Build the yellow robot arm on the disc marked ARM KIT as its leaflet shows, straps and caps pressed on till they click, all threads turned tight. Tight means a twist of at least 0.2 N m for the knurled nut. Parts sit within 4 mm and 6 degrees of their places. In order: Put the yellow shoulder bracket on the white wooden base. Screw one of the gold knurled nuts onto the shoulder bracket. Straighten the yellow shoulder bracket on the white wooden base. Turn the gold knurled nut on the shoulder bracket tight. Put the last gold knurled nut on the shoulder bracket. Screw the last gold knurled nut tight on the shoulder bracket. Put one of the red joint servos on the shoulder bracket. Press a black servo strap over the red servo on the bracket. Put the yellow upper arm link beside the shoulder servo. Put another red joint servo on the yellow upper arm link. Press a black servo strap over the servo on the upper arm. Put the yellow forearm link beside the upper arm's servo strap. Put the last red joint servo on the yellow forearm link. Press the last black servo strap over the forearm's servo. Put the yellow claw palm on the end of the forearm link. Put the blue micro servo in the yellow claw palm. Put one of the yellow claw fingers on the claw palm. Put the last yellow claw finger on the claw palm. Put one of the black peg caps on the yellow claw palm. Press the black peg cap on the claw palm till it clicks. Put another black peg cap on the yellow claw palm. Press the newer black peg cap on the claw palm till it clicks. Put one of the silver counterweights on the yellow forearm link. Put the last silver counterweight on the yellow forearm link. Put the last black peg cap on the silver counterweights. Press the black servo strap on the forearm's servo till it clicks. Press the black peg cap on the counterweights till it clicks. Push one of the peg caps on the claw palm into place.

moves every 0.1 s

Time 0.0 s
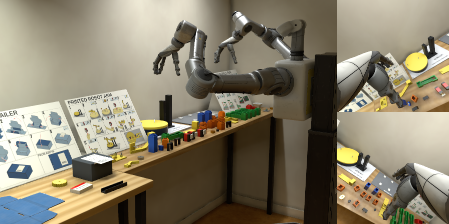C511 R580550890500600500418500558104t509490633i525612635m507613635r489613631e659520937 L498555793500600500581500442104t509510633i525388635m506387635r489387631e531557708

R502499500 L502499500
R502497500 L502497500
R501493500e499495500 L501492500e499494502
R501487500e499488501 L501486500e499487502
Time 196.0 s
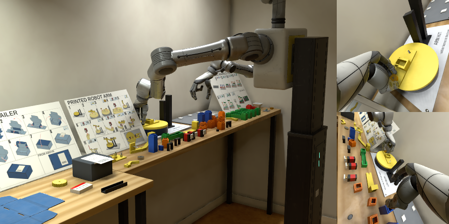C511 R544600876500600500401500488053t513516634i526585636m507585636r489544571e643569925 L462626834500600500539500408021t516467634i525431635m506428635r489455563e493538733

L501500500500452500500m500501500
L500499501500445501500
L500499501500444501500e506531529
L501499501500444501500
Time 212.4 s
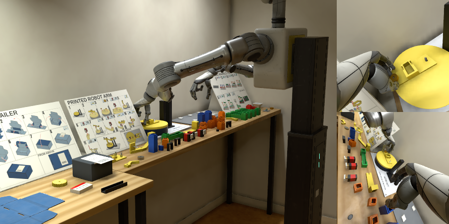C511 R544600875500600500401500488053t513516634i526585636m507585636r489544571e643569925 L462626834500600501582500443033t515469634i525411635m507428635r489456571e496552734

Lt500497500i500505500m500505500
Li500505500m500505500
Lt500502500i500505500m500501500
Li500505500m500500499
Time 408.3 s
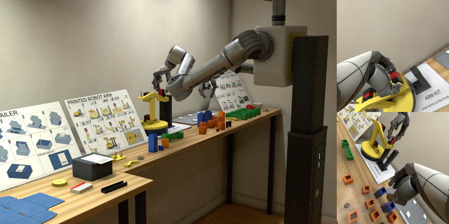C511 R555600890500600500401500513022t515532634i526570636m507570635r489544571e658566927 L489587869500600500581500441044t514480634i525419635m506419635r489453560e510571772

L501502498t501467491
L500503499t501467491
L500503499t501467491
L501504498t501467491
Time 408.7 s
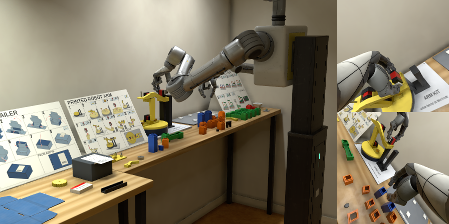C511 R555600890500600500401500513022t515532634i526570636m507570635r489544571e658566927 L489588869501600501581499442044t514480634i525419635m506419635r489453560e511572771

L501504498t501467491
L500504499t501467491
L500503499t501467491
L500503499t500467491
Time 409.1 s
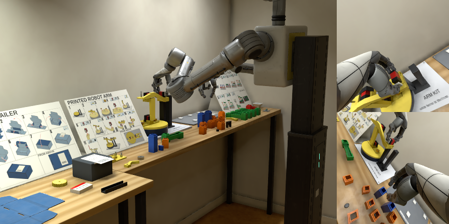C511 R555600890500600500401500513022t515532634i526570636m507570635r489544571e658566927 L489591869501600501581499442044t514480634i525419635m506419635r489453560e512573771

L500504499t500467491
L500504499t500467491
L500504499t500467491
L500503499t500467491
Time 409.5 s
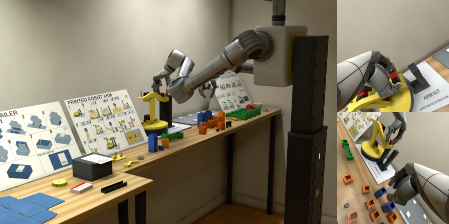C511 R555600890500600500401500513022t515532634i526570636m507570635r489544571e658566927 L489593869501600501581499442044t514480634i525419635m506419635r489453560e512574771

Lt500467491m500516496
L501501498t500467491
Lt500467491
Lt500467491
Lt500467490
Rt499495502i499507502m500495497 Lt500467490
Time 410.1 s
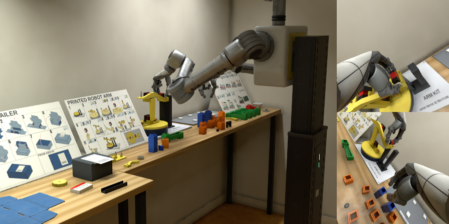C511 R555600890500600500401500513022t515531634i526570636m507570635r489544571e658566926 L489593869501600501581500442044t514480634i525419635m507419635r489453560e512574771

Rt497482503i497522503m499482482 Lt500467491
Rt495469501i496532501m499477462 Lt500467491
Rt495467497i493531496m500486456 Lt500467491
Rt497477496i494519496m501496470 Lt500467490
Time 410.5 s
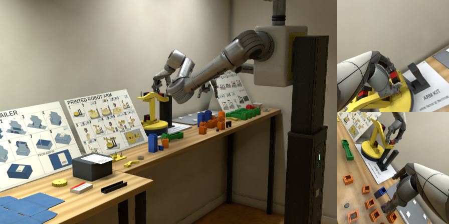C511 R555600890500600500401500513062t510497635i520605637m506546590r489544571e658566927 L489593869501600501581500442044t514480634i525419635m507419635r489453560e512574771

Ri495509497m501499487 Lt500467490
Rm500500494 Lt500467491
Rm500501496 Lt500467491
L500499499500500500500t500467491
Lt500467490
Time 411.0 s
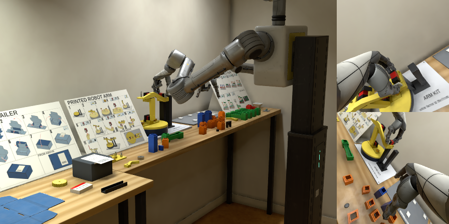C511 R555600890500600500401500513073t509490633i516612634m506547580r489544571e658566927 L489593869501600501581500442044t514480634i525419635m507419635r489453560e512574771

Lt499467490
Lt499467490
Lt499473493i499513497m500513496
L501500498t499490498i500505499m500505499
L501501498t500501500i500499500m500500501
Lm500499500
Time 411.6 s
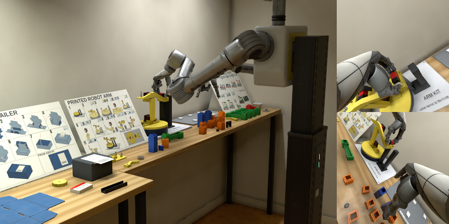C511 R555600890500600500401500513073t509490633i516612634m506547580r489544571e658566927 L489593869501600501581500442048t513482634i526418635m507418636r489453560e512574771

hold
Lt500500499i500499500m500499499
Lt500502500i500497500m500498500
Lt499506500i500493500m500494500r500501503
Lr500501505
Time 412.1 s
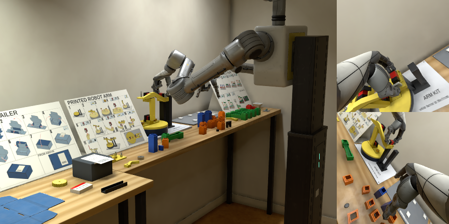C511 R555600890500600500401500513073t509490633i516612634m506547580r489544571e658566927 L489593869501600501581500442054t513485634i526414635m507414635r489453561e512574770

Lt500502500i500498500m500497500r500501506
Lr500501506
Lm500501500r500502505
R501500499500499500500t500503501i500499501 L500498499r500502504
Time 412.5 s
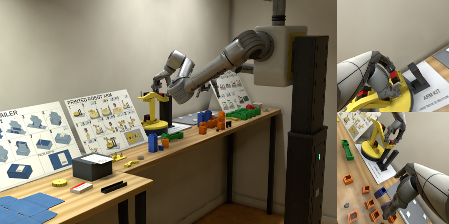C511 R555600890500600500401500513073t509490633i516612634m506547580r489544571e658566927 L489593869501600501581500442059t512487634i526412635m507412635r489455569e512574770

R505503499500496500500t501506500i500495501 L500492499
R511508499500491500500t501509501i500493501 L500483497
R518515498500485500500t502510500i500491501 L501474489500502500500
R525521498500480500500t502510500i500490500 L500470479500505500500
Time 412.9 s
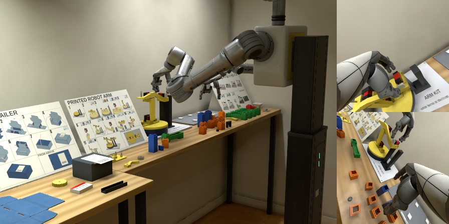C511 R559604890500600500400500500059t510500634i516604636m506547580r489544571e664564927 L489587868501600501581500441058t513487634i526412635m507412635r489457571e511572770

R531526499500474500500t502510500i500490500 L499474461500508500500
R535531499500470500500t502510500i500490500 L498482444499512500500
R536532498500469500500t502510500i500490500 L497488436499514500500
R535530498499470500500t502509500i500490500 L497492434500514499500e495496434
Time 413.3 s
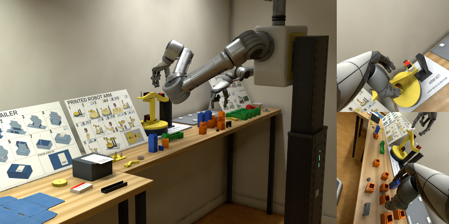C511 R573616889500600501409500458039t512513634i516590636m506547580r489544571e677554930 L488578847500600501570501429058t513487634i526412635m507412635r489457571e506571751

R530526500499474500500t500502500i500497500 L497499434499514499500
R525523500499478500500t500512499i501488499m500500498r500500498 L497505435499514499500
R519519500500483499500t500499500i500498500m500500501r500499500 L498508438500513499500
R514515500500488499500t500500501i500499500m500500501r500500501 L498509441500512500500
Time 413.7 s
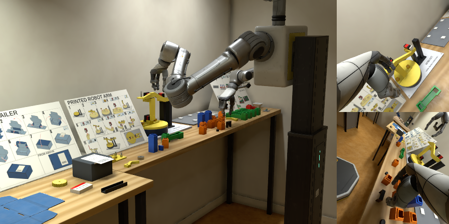C511 R584627889500600500428500431025t514522634i517580635m506547579r489543570e679546932 L487580820500600501554501416058t513487634i526412635m507412635r489457571e509570720

R508511499500493499500t499497500r500500501 L499509448499511500500
R504510499 L499508457499509499500
R502508499 L499505468500507499500
R501505500 L499504476500505499500
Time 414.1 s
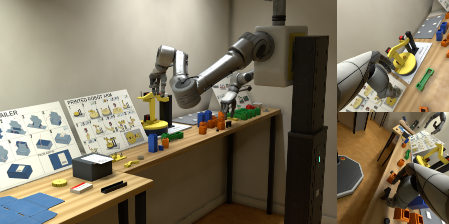C511 R586631889500600500432500426029t513519634i517582635m506547580r489543571e679547932 L486583801500600500542501409058t513487634i526412635m507412635r489457571e517566699

R501503500 L500503483500504500500
L501502488
L501501492499501500500
L500500494499501500500
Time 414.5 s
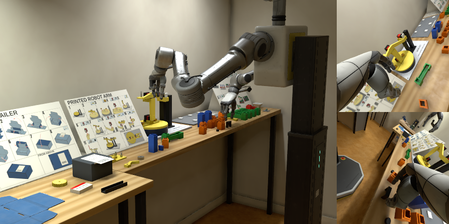C511 R586632889500600500432500426029t513519634i517582635m506547580r489543571e678547931 L485584796500600500538500408058t513487634i526412635m507412635r489457571e519564693

L500500496500501500500
L501500497
hold
hold
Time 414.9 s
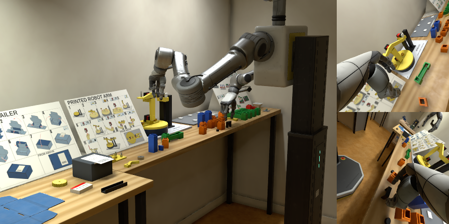C511 R586632889500600500432501426029t513519634i517582635m506547580r489543571e678547931 L485584794500600500538500407058t513487634i526412635m507412635r489457571e520564692

hold
hold
hold
R501500500 L502499500
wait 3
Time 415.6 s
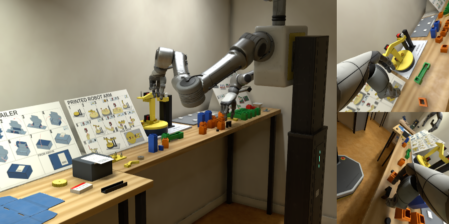C511 R586633889500600500432501426029t513519634i517582635m506547580r489543571e678547931 L486584795500600500538500407058t513487634i526412635m507412635r489457571e520564692

R500505499500501501500
R500510499
R500511499500501501500
R500509500
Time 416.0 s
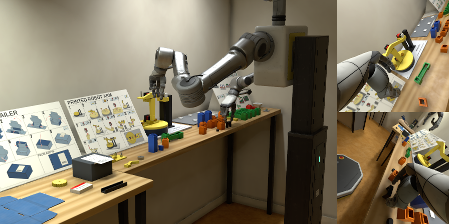C511 R586637889499600500431500427029t513519634i517582635m506547580r489543571e678550931 L486584795500600500538500407058t513487634i526412635m507412635r489457571e520564692

R501507499
R501504499t500502500i499498500
R501502500t501505500i500495500
R501501500t501505500i500495500
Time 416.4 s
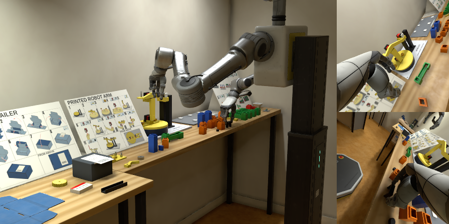C511 R586639889499600500431500428025t514522634i516579636m506547580r489543571e678551930 L486584795500600500538500407058t513487634i526412635m507412635r489457571e520564692

Rt501504500i500495500
Rt501504500i500495500
Ri500495500
Rt501503500i500495500
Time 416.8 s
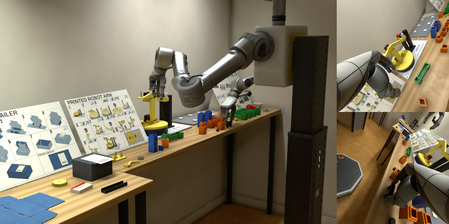C511 R586639889499600500431500427019t514525634i517574636m506547580r489543571e678552930 L486584795500600500538500407058t513487634i526412635m507412635r489457571e520564692

Ri500496499
Rt501511498i501488497m500500497r500500497
Rt502519495i503481494
Rt502522494i503480494m500500496r500500497
